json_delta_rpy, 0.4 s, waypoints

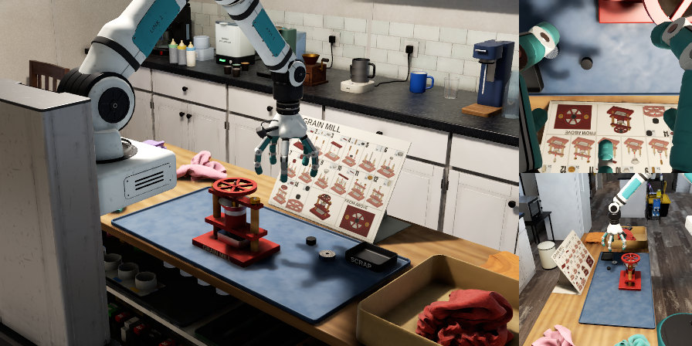R 613 -51 232, 1 0 -100, 86 51 0, 130, tips 0 -73 147, 69 -23 147, 43 59 147, -43 59 147, -69 -23 147. Base. Camera -710 -1021 804, 73 59 -34, 63 -78 0

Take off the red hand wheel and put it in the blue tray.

{"arm": {"position": {"x": -82.8, "y": 81.0, "z": 12.2}, "rotation": {"roll": 0.1, "pitch": 0.3, "yaw": 0.0}, "grip": 0.83, "thumb": {"thumb_x": 0.0, "thumb_y": -0.9, "thumb_z": 0.0}, "index": {"index_x": 1.0, "index_y": -0.5, "index_z": -0.1}, "middle": {"middle_x": 0.4, "middle_y": 1.0, "middle_z": -0.1}, "ring": {"ring_x": -0.4, "ring_y": 1.1, "ring_z": -0.1}, "little": {"little_x": -1.0, "little_y": -0.5, "little_z": -0.1}}}
